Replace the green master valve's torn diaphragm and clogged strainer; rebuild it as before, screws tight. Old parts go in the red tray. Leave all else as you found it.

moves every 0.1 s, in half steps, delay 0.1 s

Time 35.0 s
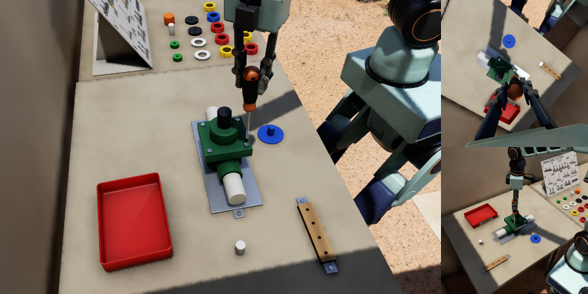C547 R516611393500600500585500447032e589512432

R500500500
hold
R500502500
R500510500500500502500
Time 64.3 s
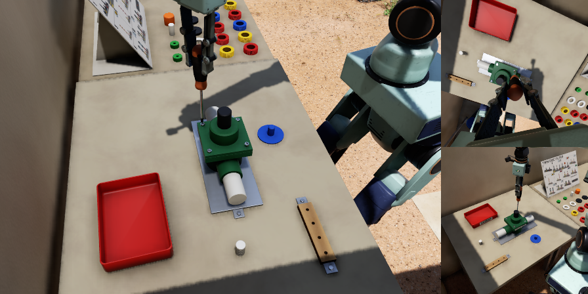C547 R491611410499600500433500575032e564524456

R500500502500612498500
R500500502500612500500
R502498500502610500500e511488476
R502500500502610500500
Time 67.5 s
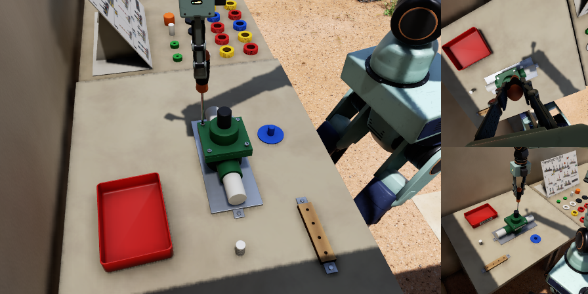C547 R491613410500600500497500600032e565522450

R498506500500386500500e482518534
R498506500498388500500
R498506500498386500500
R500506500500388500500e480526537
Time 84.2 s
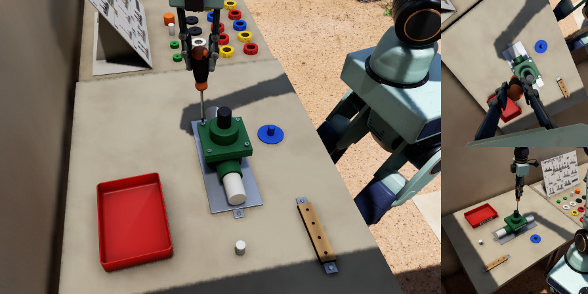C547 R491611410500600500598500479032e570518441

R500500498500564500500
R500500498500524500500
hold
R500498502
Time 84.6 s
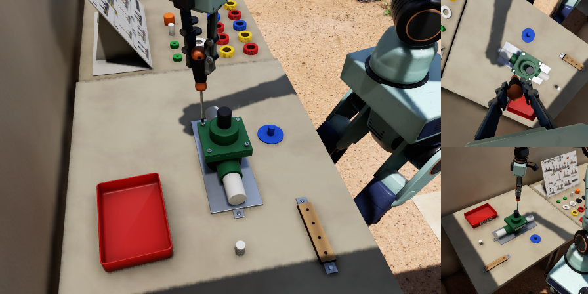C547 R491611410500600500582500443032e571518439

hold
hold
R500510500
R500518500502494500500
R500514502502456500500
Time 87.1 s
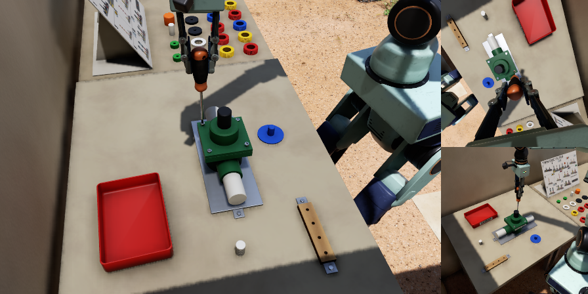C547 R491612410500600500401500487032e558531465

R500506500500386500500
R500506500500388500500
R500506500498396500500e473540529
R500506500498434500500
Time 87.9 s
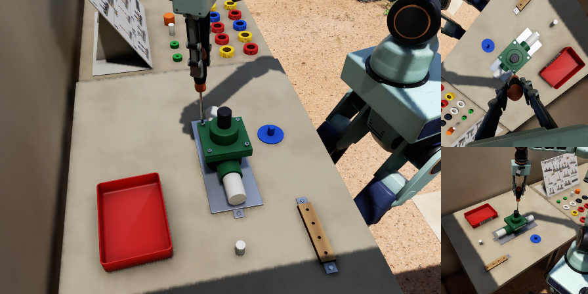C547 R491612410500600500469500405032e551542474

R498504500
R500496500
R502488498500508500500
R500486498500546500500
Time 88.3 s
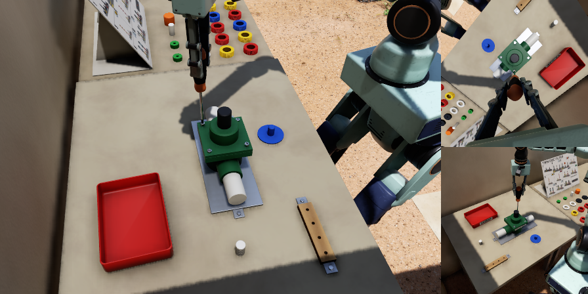C547 R491612410500600500470500405032e551542474

R498492496500588500500
R495496493500606500500e518468470
R495498489500610500500e514472468
R492498487500610500500
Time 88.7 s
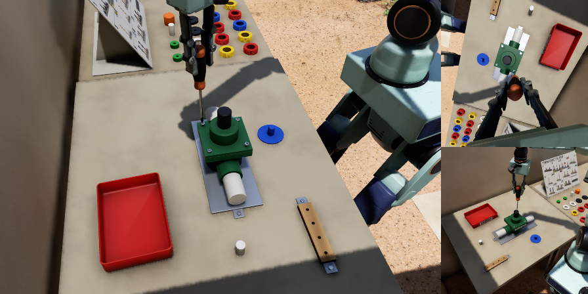C547 R491610409500600500425500434032e554536469

R492498485500612500500
R492498483500612500500
R491498479500612500500e509480459
R495500476500610500500e507484461
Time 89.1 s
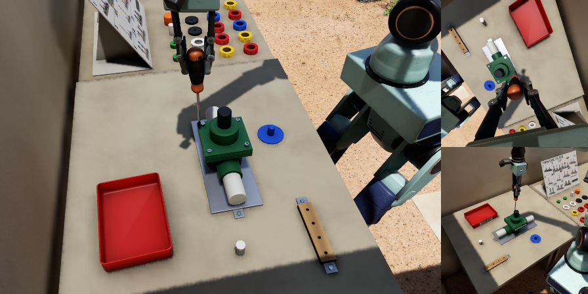C547 R489610406500600499401500512032e557530460

R497500476500610500500e509484461
R501500476500610500500e509484461
R503500475500610500500e511486460
R505500475500612500500e514486462
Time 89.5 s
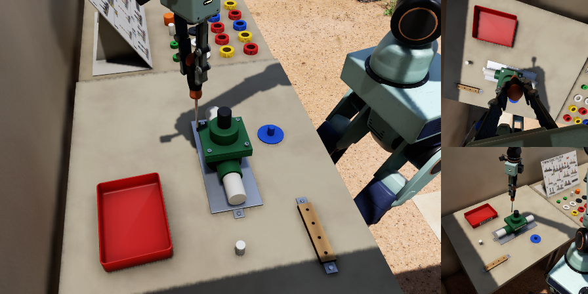C547 R488610401500600499441500581032e559526451

R507500475500610500500e512486464
R511502476500612500500e514486466
R513504478500612500500e516488468
R514502482500612500500e518488470
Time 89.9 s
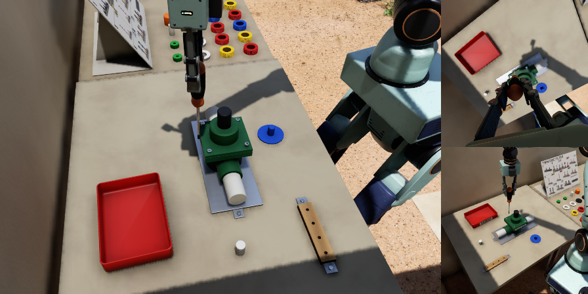C547 R489610395499600500521500598032e561523443

R514500482500612500500e517488472
R516500484500610500500e517490474
R516502486500610500500e517492476
R513502490500612500500e515492478
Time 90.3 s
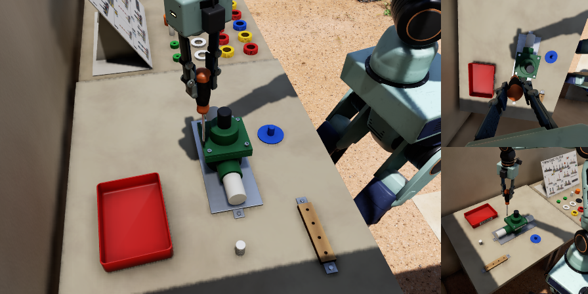C547 R492611391499600500587501550032e565521437

R511504493500612500500e512492480
R507502493500610500500e510494483
R505502495500604500500
R504500498500566500500
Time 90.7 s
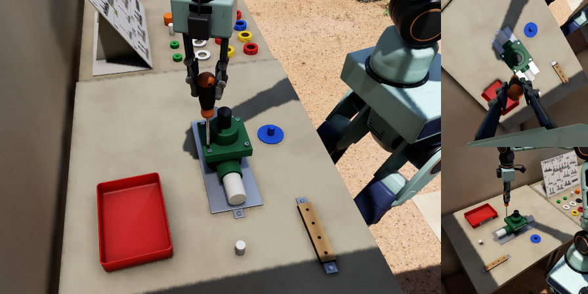C547 R495611390500600500595501469032e568519433

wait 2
R500500500500500500500
hold
R500502500
R500510500
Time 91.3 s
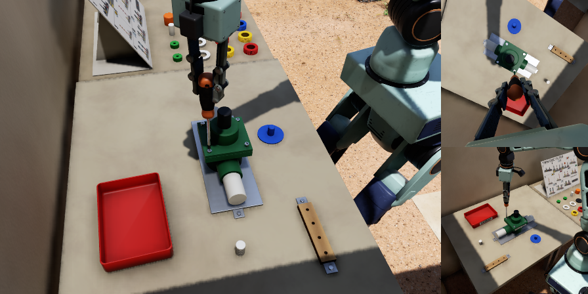C547 R495612389500600500582501443032e569519431

R500518500500492498500
R498514500500454498500
R498512502500412498500
R500510502500392498500
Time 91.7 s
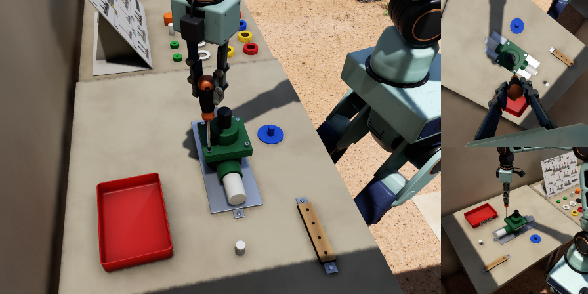C547 R495613389500600500586500449032e568519432

R500510502500388500500e487508524
R498510502500388500500
R496510502500386498500
R496508500500388498500
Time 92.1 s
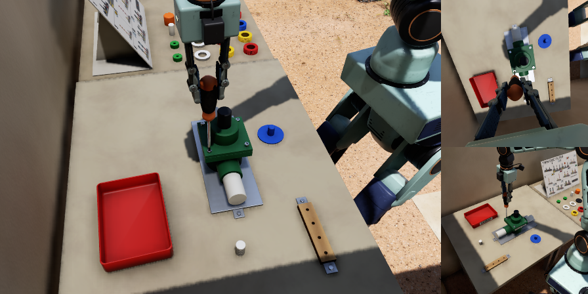C547 R495613389499600500594501535032e566521436

R498508500500388500500
R498508500500386500500e483510526
R498508500500386500500e480512531
R498508502500386500500e479514529
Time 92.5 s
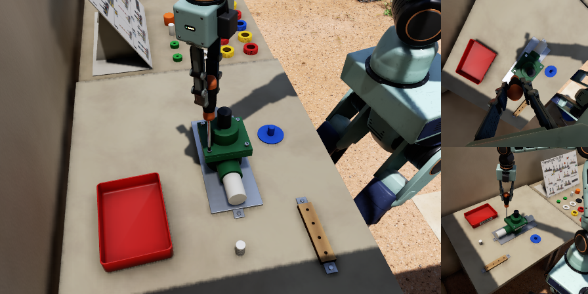C547 R495613389499600500538500593032e563522440

R498508502500386500500e481514528
R498508500500386500500e479516529
R498508500500388500500e477518529
R498508502500388500500e478520531
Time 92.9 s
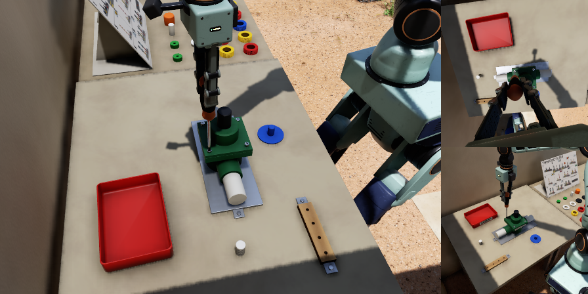C547 R495613389499600500456500590032e559525446

R498508502500388500500e478524531
R498508502500388500500e476526531
R498508502500388502500e474528531
R498508502500386502500e472530532
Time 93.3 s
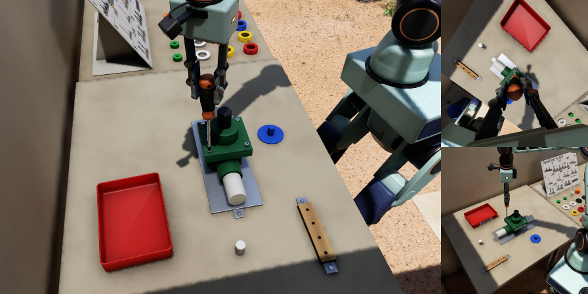C547 R495613389500600500404500528032e554530452

R498508502500388502500e472532532
R498508500498388500500
R498508500498388500500
R498508500498388500500
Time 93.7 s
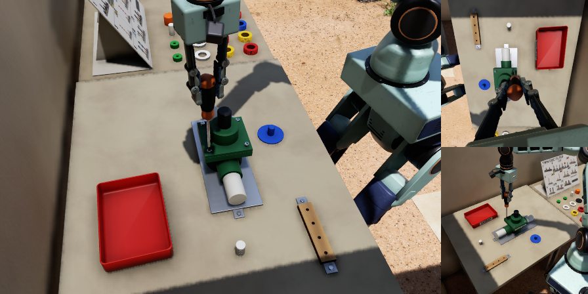C547 R495613389500600500415500448032e548536458

R498508500498396500500e473540523
R498508500498434500500e480530519
R498508500498476500500
hold
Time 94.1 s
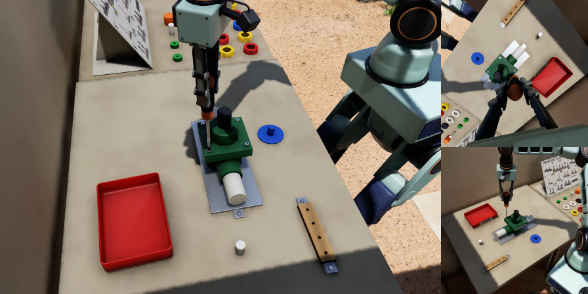C547 R495613389500600500468500405032e543543462

hold
R498498500
R500488500498506500500
R500488500498546500500
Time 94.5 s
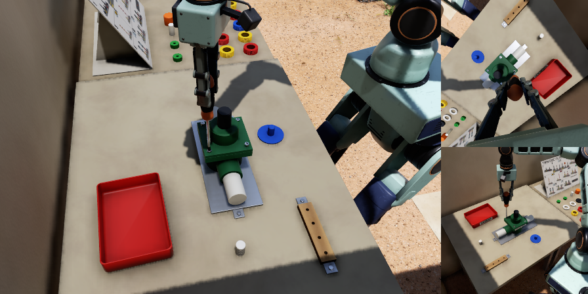C547 R495613389500600500469500405032e543543462

R500494500500588500500
R498498498500608500500e526466479
R498498498500610500500
R498500502500610500500
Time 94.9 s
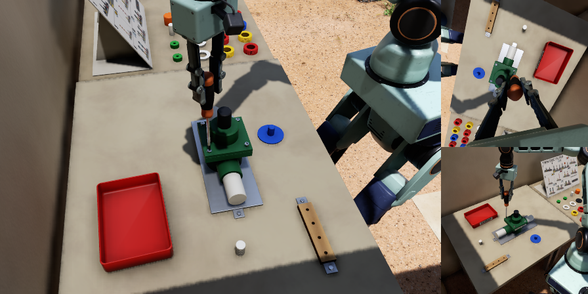C547 R495612389500600499424499434032e548537459

R500500500500612500500e527468473
R500498500502612500500
R498500502502612500500
R498500500500610500500e523476473
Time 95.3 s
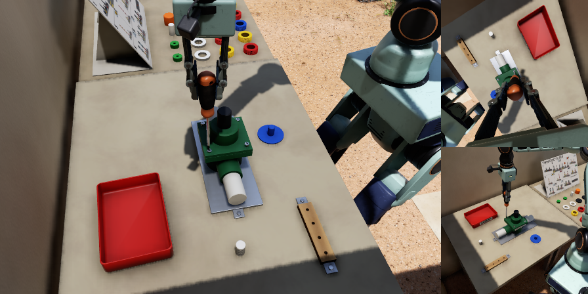C547 R495612389499600500400499501032e554530453

R500500502500610500500
R500498502500612500500
R500498500500610500500e521484473
R500500500500612500500
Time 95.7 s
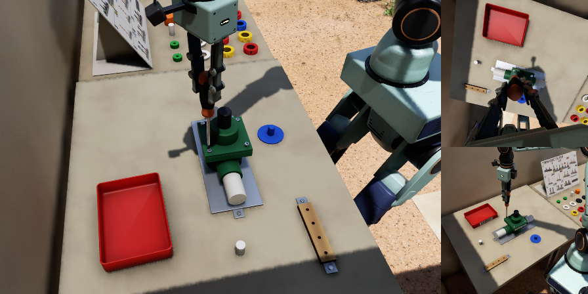C547 R494612389500600500433500574032e559525447

R500500502500612500500
R502500502500612500500e515488478
R502500502500610500500
R502500502500612500500
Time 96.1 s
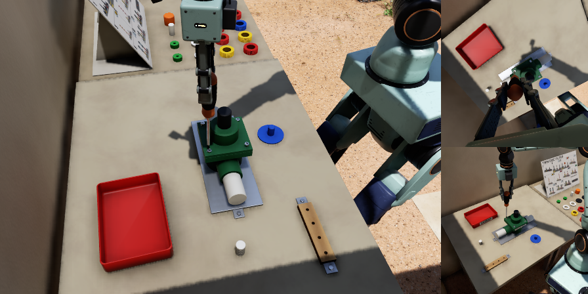C547 R495611389500600500521500598032e563522441

R502498500500610500500
R502500500502610500500e510496483
R500500500500612500500
R500500500500610500500
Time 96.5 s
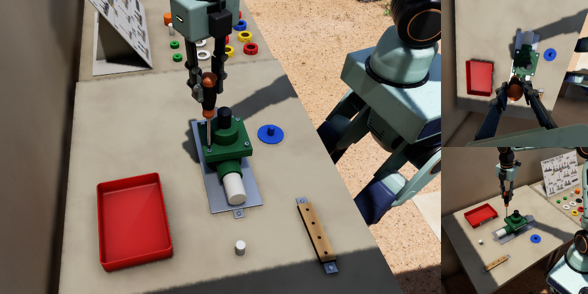C547 R495611390500600500587500550032e566521436

R502498500500610500500
R502500498500610500500
R502500498502604500500e505498489
R500500500502564500500
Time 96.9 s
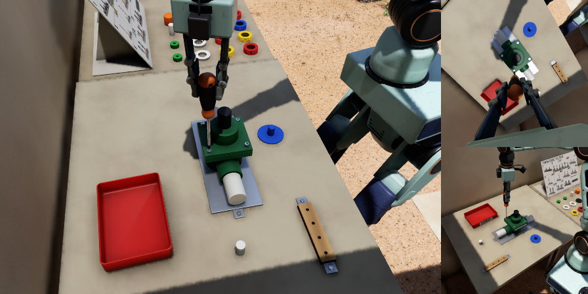C547 R495611389500600499595500469032e568519432

R500500502500522500500
R500500500
hold
R500500500500500500500
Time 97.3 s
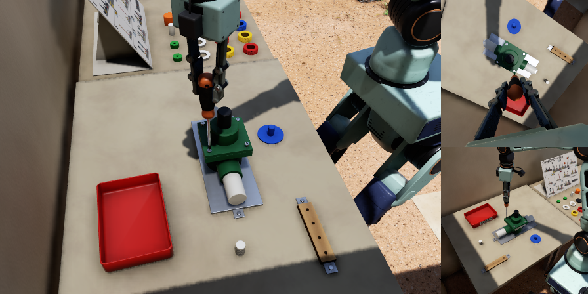C547 R495612389500600500582500443032e568519432

R500508500
R502516500500494502500
R500514500500454502500
R500508500500412500500
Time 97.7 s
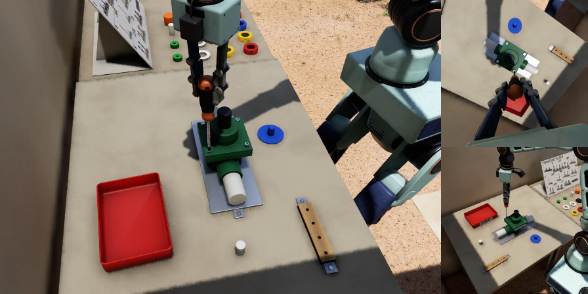C547 R495613389499600500586501448032e568519432

R498508500500392498500
R498508502500388498500
R498506500500386500500e485508524
R498506500500386500500
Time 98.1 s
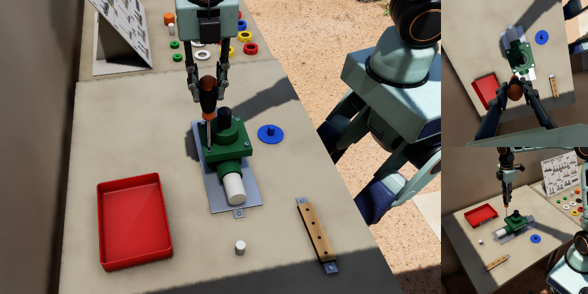C547 R495613389499600500597501524032e567520434

R498506500500386500500
R498506500498388500500
R498506500498386500500e481510526
R498506500500386500500
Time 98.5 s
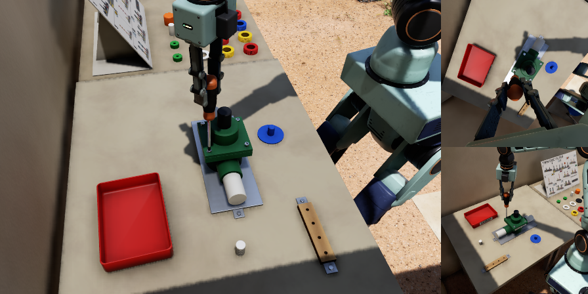C547 R495613389500600500556500583032e564522439

R498506498500386500500
R498506498498388500500e477518529
R498506500498386500500
R498506500498388500500
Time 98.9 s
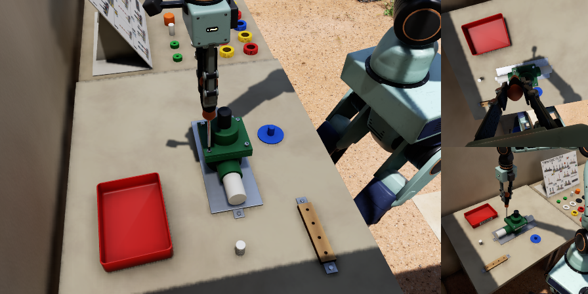C547 R495613389500600500466500594032e560524444

R500506498500388500500e474522531
R500506498500388500500
R498506500498386498500
R498506502498388498500e472530534
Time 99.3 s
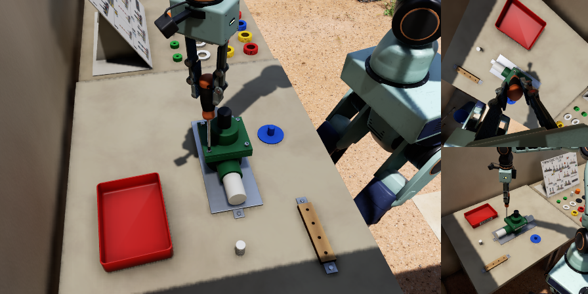C547 R495613389500600500408500539032e555528450

R500506500498386500500
R500506500498386500500
R500506500500386500500e469536530
R500504500500386500500
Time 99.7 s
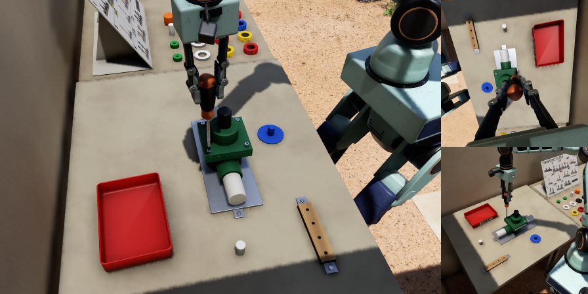C547 R495613389500600500410500457032e550534456

R498504500498388500500
R500504500498394500500e473540523
R500504500498432500500
hold
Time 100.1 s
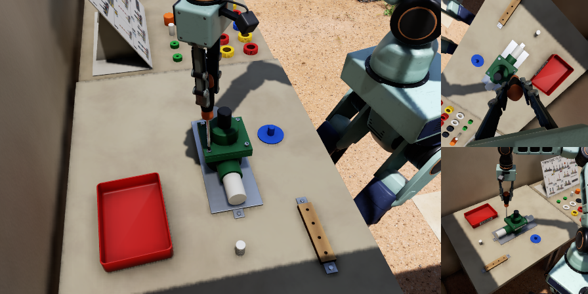C547 R495613389500600501465501406032e544542461

hold
hold
R500496498
R500486498500506500500
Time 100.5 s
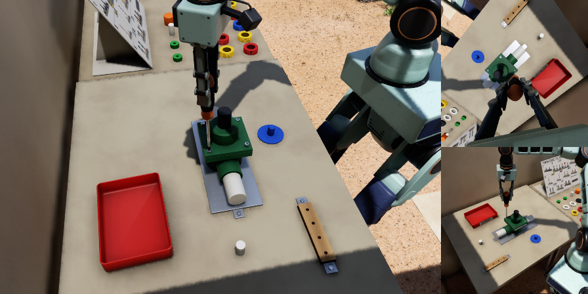C547 R495613389500600500469500405032e543543462

R500486498500544500500
R498494500500588500500
R498500500500608500500e526466483
R500498500500612500500
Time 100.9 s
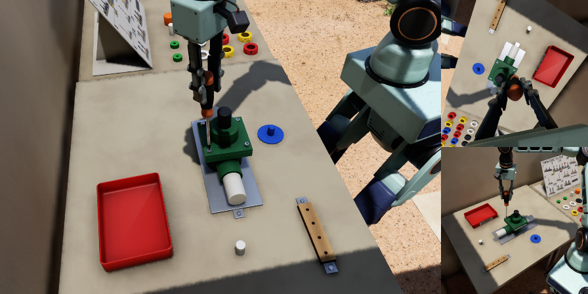C547 R495611389500600500432500427032e546539460

R500498500500612500500
R500498500500612500500e527470477
R500500502500612500500
R500500502500612500500
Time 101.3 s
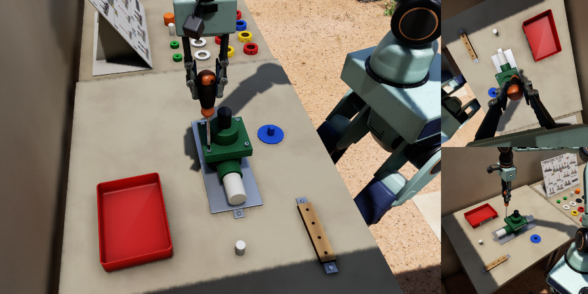C547 R495611389500600500400500502032e552532455

R500500500500610500500e525476473
R500500500502610500500
R500500502500612500500
R500498500500610500500e521482475
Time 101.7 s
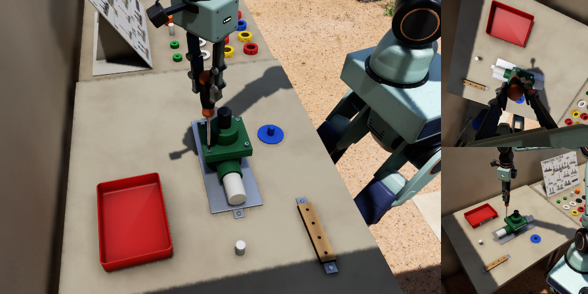C547 R495611389500600500434500575032e557527448

R500498502500610500500
R500500502500610500500
R502500500500610500500e517488478
R502500500500610500500
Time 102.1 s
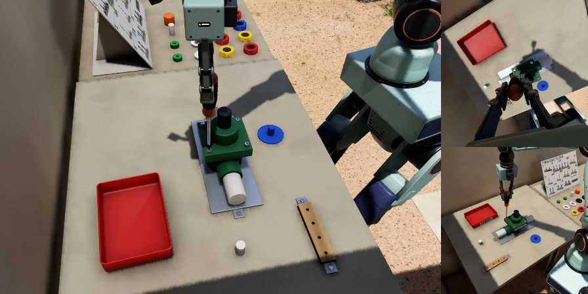C547 R495611389500600499511501599032e562523443

R500500500500610500500
R502500500500612500500
R502500500502612500500e510494483
R500500500502612500500
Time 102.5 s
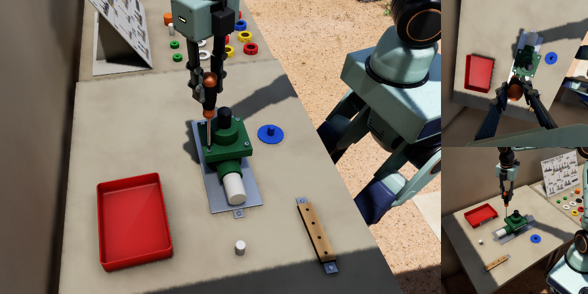C547 R495611389499600500581501559032e566520437

R500500500500612500500
R500498498500612500500
R502498500500612500500
R500500500500604500500e507498489
